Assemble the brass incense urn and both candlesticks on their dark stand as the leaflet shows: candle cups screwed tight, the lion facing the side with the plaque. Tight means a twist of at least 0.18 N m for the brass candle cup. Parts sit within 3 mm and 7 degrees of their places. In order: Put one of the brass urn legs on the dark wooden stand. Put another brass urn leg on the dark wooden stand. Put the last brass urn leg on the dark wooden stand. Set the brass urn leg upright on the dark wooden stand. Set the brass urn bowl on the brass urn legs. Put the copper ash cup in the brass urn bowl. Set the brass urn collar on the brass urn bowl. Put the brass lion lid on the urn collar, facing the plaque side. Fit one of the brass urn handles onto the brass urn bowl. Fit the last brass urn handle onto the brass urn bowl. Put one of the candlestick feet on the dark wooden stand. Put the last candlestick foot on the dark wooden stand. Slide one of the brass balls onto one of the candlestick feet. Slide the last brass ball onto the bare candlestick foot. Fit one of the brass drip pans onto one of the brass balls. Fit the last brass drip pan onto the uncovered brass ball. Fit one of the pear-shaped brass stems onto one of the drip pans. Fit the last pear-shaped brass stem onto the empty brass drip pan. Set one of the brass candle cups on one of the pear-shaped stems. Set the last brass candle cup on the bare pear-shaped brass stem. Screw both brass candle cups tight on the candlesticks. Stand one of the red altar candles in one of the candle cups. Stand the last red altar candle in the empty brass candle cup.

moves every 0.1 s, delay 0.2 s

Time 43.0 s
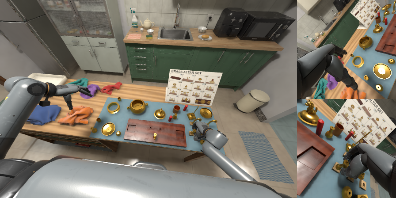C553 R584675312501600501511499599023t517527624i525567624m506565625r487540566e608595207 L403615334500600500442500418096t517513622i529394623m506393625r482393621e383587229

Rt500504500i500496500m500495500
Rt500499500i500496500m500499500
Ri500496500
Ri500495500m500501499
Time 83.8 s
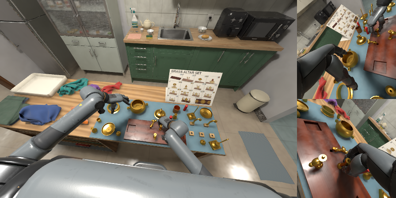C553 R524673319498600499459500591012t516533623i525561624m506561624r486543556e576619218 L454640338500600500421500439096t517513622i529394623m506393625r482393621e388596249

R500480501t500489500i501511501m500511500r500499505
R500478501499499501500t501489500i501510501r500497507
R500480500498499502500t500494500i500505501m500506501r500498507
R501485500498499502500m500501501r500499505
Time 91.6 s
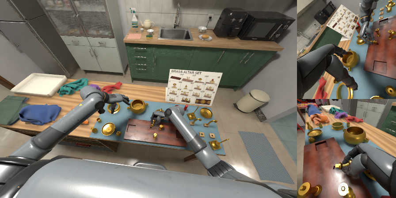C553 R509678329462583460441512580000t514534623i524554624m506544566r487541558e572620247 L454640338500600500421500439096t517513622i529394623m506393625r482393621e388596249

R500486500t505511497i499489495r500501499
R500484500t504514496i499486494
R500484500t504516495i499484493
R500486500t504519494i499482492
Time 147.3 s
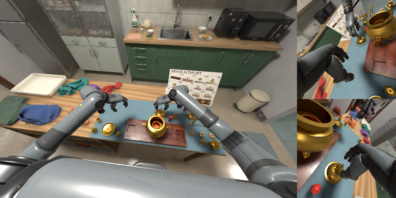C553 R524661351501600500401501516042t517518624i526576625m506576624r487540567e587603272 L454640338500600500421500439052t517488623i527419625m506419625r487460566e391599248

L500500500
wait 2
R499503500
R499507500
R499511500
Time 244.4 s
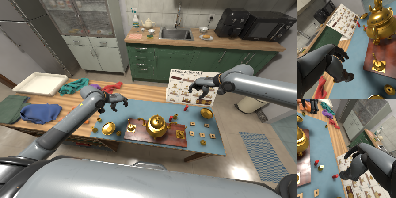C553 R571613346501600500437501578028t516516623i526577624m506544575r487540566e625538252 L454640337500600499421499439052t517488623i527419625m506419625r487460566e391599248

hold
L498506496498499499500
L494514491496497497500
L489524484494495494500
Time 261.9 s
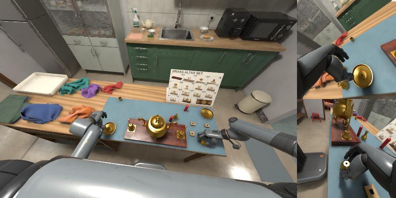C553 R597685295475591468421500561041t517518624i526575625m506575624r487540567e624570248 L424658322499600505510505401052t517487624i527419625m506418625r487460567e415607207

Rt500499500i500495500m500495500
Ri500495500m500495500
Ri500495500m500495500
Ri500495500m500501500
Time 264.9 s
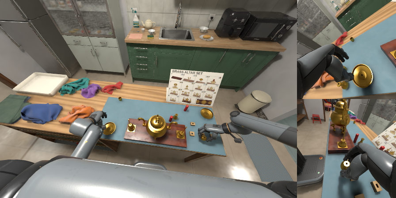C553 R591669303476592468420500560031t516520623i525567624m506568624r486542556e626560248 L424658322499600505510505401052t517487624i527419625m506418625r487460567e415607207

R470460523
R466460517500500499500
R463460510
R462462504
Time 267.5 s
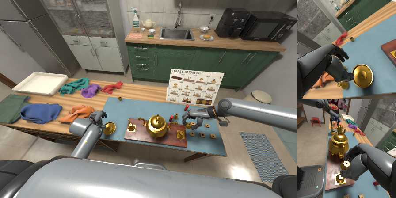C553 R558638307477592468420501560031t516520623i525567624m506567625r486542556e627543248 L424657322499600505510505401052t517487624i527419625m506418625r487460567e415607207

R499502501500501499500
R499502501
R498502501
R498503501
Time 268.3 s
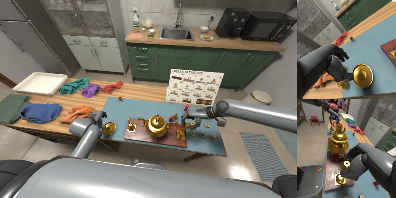C553 R558640308478592468421502561031t516520623i525567624m506567625r486542556e626544249 L424657322499600505510505401052t517487624i527419625m506418625r487460567e415607207

R500502499
hold
hold
hold
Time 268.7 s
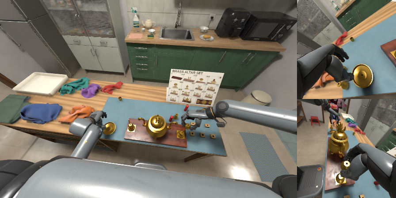C553 R558642308478592469421502561031t517520623i525567624m506567625r486542556e626545249 L424657322499600505510505401052t517487624i527419625m506418625r487460567e415607207

R500505500
R500512500
R500520500
R501525501501499500500
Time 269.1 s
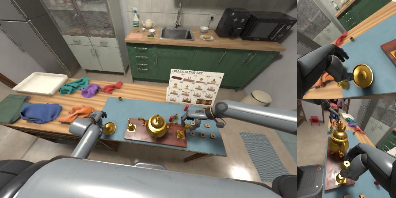C553 R558644308478592468421502561031t517520623i525567624m506567625r486542556e626547250 L424657322499600505510505401052t517487624i527419625m506418625r487460567e415607207

R501527501
R500527501
R500528501
R500527500
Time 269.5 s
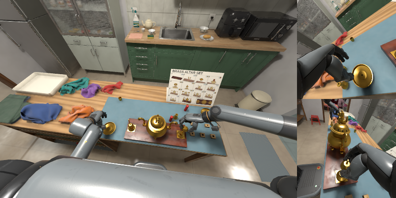C553 R558656308478592469420501560031t517520623i525567624m506567625r486542556e625554254 L424657322499600505510505401052t517487624i527419625m506418625r487460567e415607207

R501523501e496514506
R501518501e496510506
R500511500e497506505
R500505500
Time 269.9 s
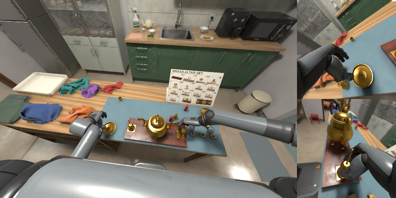C553 R558667308478592469420501560031t517520623i525567624m506567624r486542556e623562256 L424658322499600505510505401052t517487624i527419625m506418625r487460567e415607207

R500501501
hold
hold
R500500500500500501500 Lt500502500i500497499
Lt500513500i502484497m500492499r500500506
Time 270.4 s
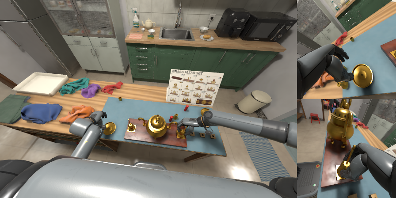C553 R558668309478592469420501560031t517520623i525567624m506567624r486542556e623563257 L424658322499600505510505401052t517487624i527419625m506418625r487460567e415607207

Lt500529497i503471493m500475496r500490529
Lt500539489i504462486m500464490r497452547
Lt500535483i504467484m500461484r494425534
Lt501522486r494427509
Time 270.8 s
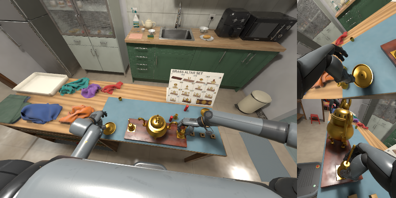C553 R558668308477592469420500560031t517520623i525567624m506567624r486542556e623563257 L424658322499600505510505401096t516515621i530390618m506395621r487449599e415607207

Lm500487492
Lt500504497
Lt500501498r499490494
Lm500499499
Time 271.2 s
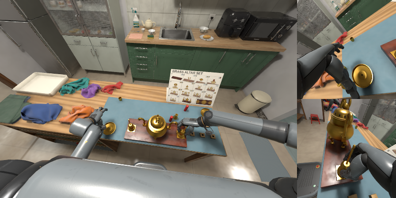C553 R558668308477592469420500560031t517520623i525567624m506567624r486542556e623563257 L424658322499600505510505401096t517536608i532370607m506370608r480377608e415607207

hold
hold
Rt500508499i500496500m500496499 L500507500500497500500t500495504i499506505m500506505r501505505
Rt500499500i500499500m500499500 L501516499500494500500t500492508i499512510m500512510r501511509
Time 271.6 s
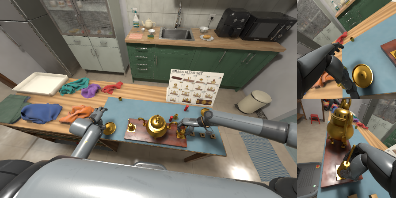C553 R558668308477592469420500560031t517520623i525567624m506567624r486542556e623563257 L424658322499600505510505401096t517536607i532370607m506369607r480370604e415607207

Ri500501500m500501500 L502527498499490500500t500488509i499512510m500512510r501511509
R501500500t500499500i500502500m500502500 L502535497499486499500t500488508i499513509m500512509r501512509
R502496501t500499500i500503500m500503500 L503536497500487499500t500498501i500502500m500500499r501506505e529510502
R503491503t500498500i500503500m500503500 L503531497500490500500t499495503i500503501m500500499r501505503e513505503
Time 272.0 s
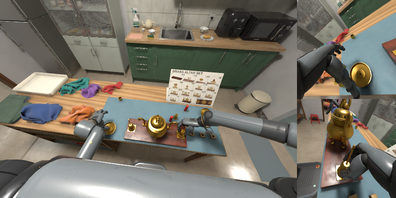C553 R558668309477592469420500560034t517518623i525568625m506568625r486542556e623563257 L424666321499600504522504402096t517527615i530382616m506380617r481380613e426612207

R504482506t500493500i501511500m500511500r500499504 L501522498500493500500t500502499i500502501m500504502r500503502e501502504
R505475509500501499500t500494500r500498506 L500513499500496500500t500495501m500504503r500502501e497501503
R510471512502504499500t500497500r500498508 Lt500501499m500504503
R517471515503507498500 L499501500t500498501i500501501
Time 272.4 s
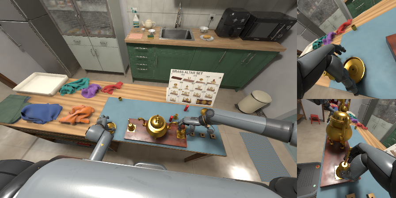C553 R560661311477592469421501561049t517512623i526578625m506578625r487541560e624558256 L425679320499600503536503407096t517522617i530387619m506385620r481387618e428613209

R527475521504510497500i500501500r500500504 Lm500501500
R536482525505513496500 Lt500492502i500504501m500502500
R543491528506516495500 Lt500499500i500501500m500501500
R547499529506517494500r500500501 Lt500499500m500500501
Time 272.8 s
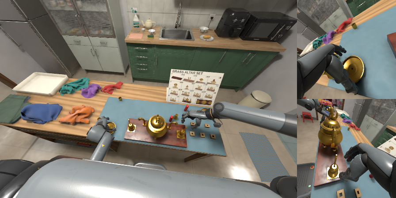C553 R569651319477595477429500570052t517512623i527580625m506581625r487540566e626550251 L425679320499600504536504407096t517521618i530388620m506387621r481387618e428613209

R548505529506516494500e499497501 Lt500502500
R549508529506516493500 Li500499500
R549509530506516493500
R548509529505517493500
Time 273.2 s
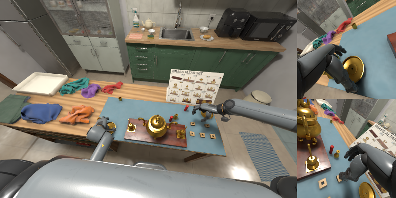C553 R590651332482598491448498585052t517512623i527581625m506581625r487540567e626548250 L425679320499600504536504407096t517519619i530389620m506387621r481387618e428613209

R548509528504517492500
R546508528504515492500
R540507525504513493500
R533506520503511494500
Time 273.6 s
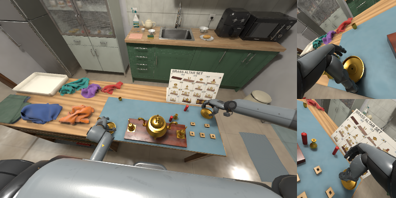C553 R613656346492600501473497596052t517512623i527581625m506581625r487540567e625550255 L425679320499600504536504407096t517519619i530388620m506387622r481387618e428613209

R522505514502508496500
R514504508501505497500
R507501504
hold
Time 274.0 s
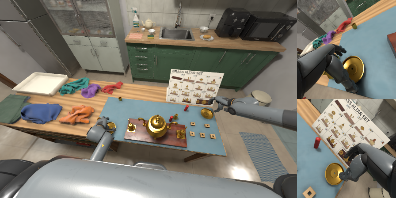C553 R623658352498600504485496599052t517512623i527581625m506581625r487540567e624554257 L425679320499600503536504407096t517519619i530388620m506387622r481387618e428613208

L500500500
R500501500
hold
hold
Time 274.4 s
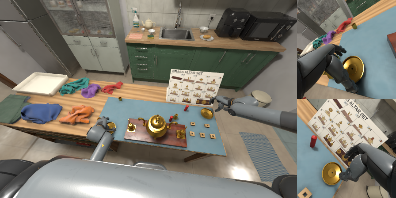C553 R625658353500600504486495599052t517512623i527581625m506581625r487540567e624555258 L425679320499600504536504407096t517519619i530388620m506387622r481387618e428613209

L500504500
L500509501500501500500
L499515501
L500518501
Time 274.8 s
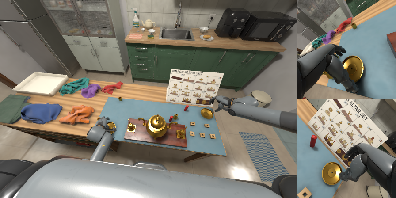C553 R625658353500600505486495599052t517512623i527581625m506581625r487540567e624555258 L425681320499600503535504406096t517519619i530388620m506387622r481387618e428614209

L500516500
L500511500t500496502i500502502m500503502r500503502
Lt500494503i500504503m500505503r501505503
L500501500500501500500t500494503i499507504m500506503
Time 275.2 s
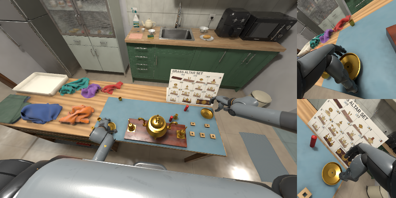C553 R625658353500600505486495599052t517512623i527581625m506581625r487540567e624555258 L425688320499600503535503406096t517518619i530388620m506388622r481388618e430615211

Lt500493503i499508503m500506501r501506502
Lt500493503i500502501m500506501r501506501
Lt500497501m500505500
L499502499500499500500m500505500r500504500
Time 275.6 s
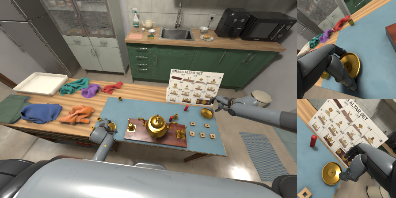C553 R625658353500600505486495599052t517512623i527581625m506581625r487540567e624555258 L425687321499600504534504406096t517515621i529393623m506395624r482396621e429615211

Lt500498501m500505500r500504500
Lm500506500r500504500
Lm500506501r500504500
Lt500497501m500501500r500502500
Lt500486504i500507502m500503501
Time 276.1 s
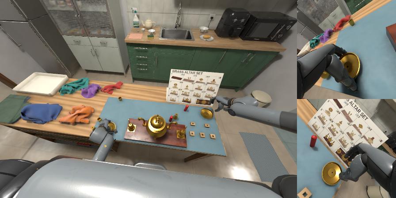C553 R624658353499600505486495599052t517512623i527581625m506581625r487540567e624555258 L425687321499600504535504406096t517516621i529393623m506399624r483402621e430615211

Lt501475506i499512504m500506501
Lt501467506i499516504m500510501
Li499515504
Lt501470505i499516504m500512500
Lt501472504i499517504
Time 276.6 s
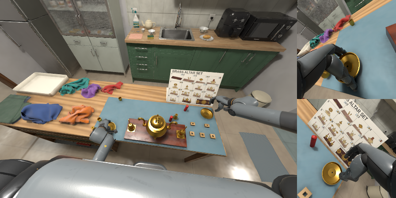C553 R624658353499600505486495599052t517512623i527581625m506581625r487540567e624555258 L425687321499600503535503406096t516511622i529394624m506398625r483402621e430615211

Li499517504
L499502500
L499500501501500499500
L499495501
L499489500
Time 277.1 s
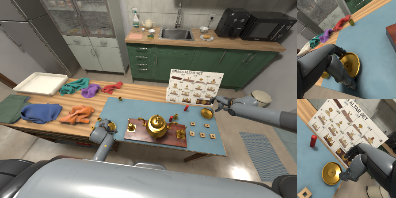C553 R624658353499600505486495599052t517512623i527581625m506581625r487540567e624555258 L425687321500600503535503406096t516511622i529396624m506398624r483402621e429615211

L500487500
L500488500
L500493500
L500497500
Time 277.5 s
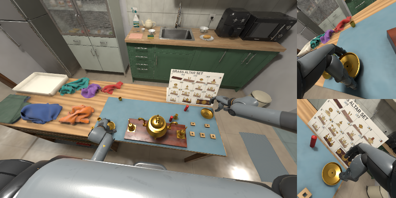C553 R625658353500600504486496599052t517512623i527581625m506581625r487540567e624555258 L425683320500600504535504406096t516510622i529395624m506398624r483402621e429614209

hold
hold
L503492500t502474504i499516504m500512501
L506484499
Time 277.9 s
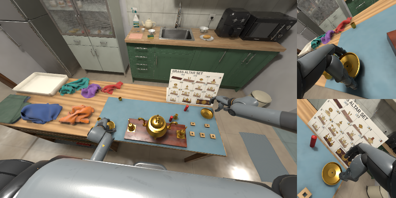C553 R625658353500600504486495599052t517512623i527581625m506581625r487540567e624555258 L425682320500600504535504406096t516510622i529395624m506398624r483402621e429614209

L511474499
L516465499
L521460499e502498496
L523459499e500499498
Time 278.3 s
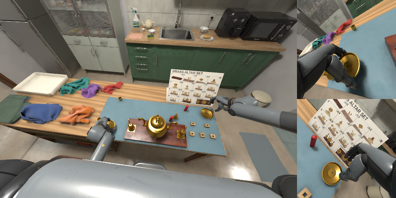C553 R625658353500600504486495599052t517512623i527581625m506581625r487540567e624555258 L429672320500600505535504406096t516510623i529395624m506398625r483402621e430613207

L526460499e495500502
L528462499500500500500e494501505
L531464499e501504507
L532466499500499500500e507507510
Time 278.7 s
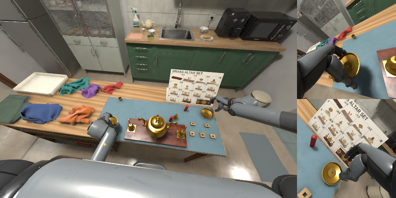C553 R625658353500600504486495599052t517512623i527581625m506581625r487540567e624555258 L440654320500600505535504407096t516510623i529395624m506398625r483402621e429613207

L531470499e504508513
L528475499e497507515
L520483499e497505513
L512490499t503475504i499517504e501504507
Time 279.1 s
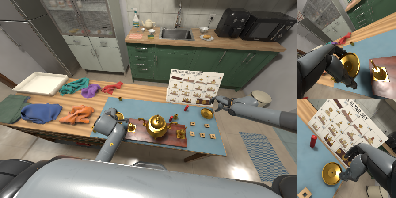C553 R624658353500600505486495599052t517512623i527581625m506581625r487540567e624555258 L452643319500600505536505407096t516510623i529395624m506398625r483402621e430616213

L506496500
hold
hold
hold
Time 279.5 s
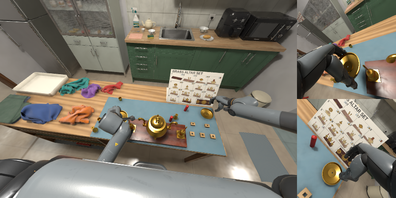C553 R625658353500600504486495599052t517512623i527581625m506581625r487540567e624555258 L457639319500600505536504407096t517511623i529395624m506398625r483402621e430617215

hold
L505499499
L511499499
L518500500
L522500500501500499500e500504510
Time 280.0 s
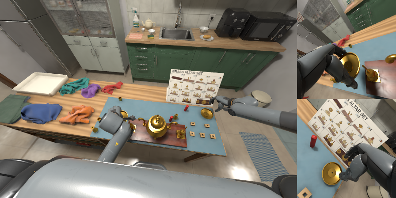C553 R625658353500600505486495599052t517512623i527581625m506581625r487540567e624555258 L458639319500600505536504407096t517511623i529395624m506398625r483402621e432617215

L522501499e493503513
L519501499t500475504i499517504e497503511
L514502498e503502506
L508502498
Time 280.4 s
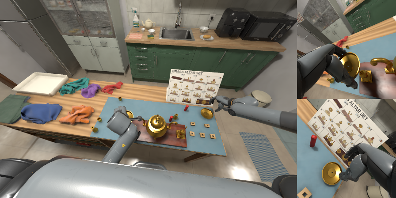C553 R624658353500600504486495599052t517512623i527581625m506581625r487540567e624555258 L467640319501600506536505407096t517511623i529395624m506399625r483402621e431619220

L504501499
hold
L500499499
hold
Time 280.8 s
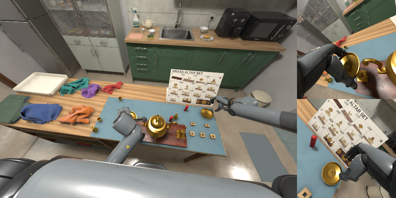C553 R624658353500600505486495599052t517512623i527581625m506581625r487540567e624555258 L470641318501600506536505407096t516511622i529395624m506398625r483402621e432619220

hold
hold
L499499500499499500500
L498500501499499501500
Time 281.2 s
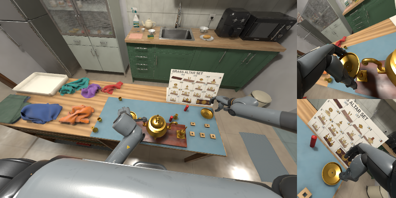C553 R625658353500600505486495599052t517512623i527581625m506581625r487540567e624555258 L470641318501600506536505407096t516511622i529395624m506398625r483402621e432619220

L498501501499500501500
L498501501
L498502501
L497502501
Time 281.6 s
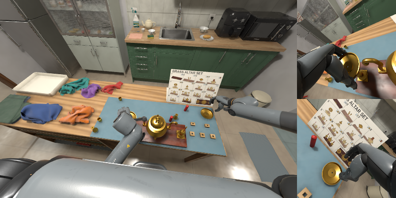C553 R625658353500600504486495599052t517512623i527581625m506581625r487540567e624555258 L470641318500600504537504407096t516511622i529395624m506398625r483402621e432619221

L498502500
L500502500
L500502500
L500502499
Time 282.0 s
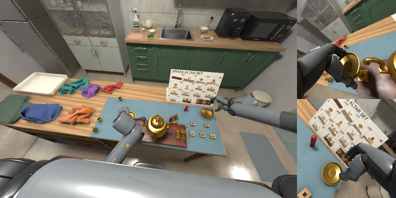C553 R625658353500600505486495599052t517512623i527581625m506581625r487540567e624555258 L469643319500600504537504407096t516511622i529395624m506398625r483402621e432619221

L500502499
Lt502475504i499517504m499513500
hold
hold
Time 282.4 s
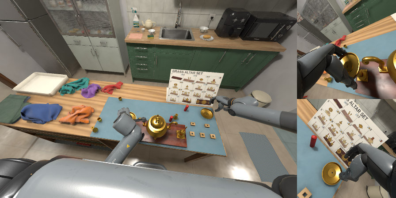C553 R625658353500600504486495599052t517512623i527581625m506581625r487540567e624555258 L469644319500600504537504407096t516511622i529395624m506399625r483402621e431619220

L500505499
L500511499
L500518499
L500526498
L498535498t501471504i499515504m500509500
